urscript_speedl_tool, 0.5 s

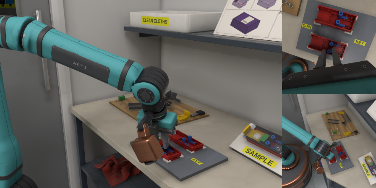R 57 429 817, 15 94 31, 89 0 -45, 20. Camera 482, -1 31 95, 100 2 0

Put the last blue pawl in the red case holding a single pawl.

speedl(in_tool([0.005, -0.001, -0.009, -0.01, -0.28, 0.00]), a=5)
rq_move(210)
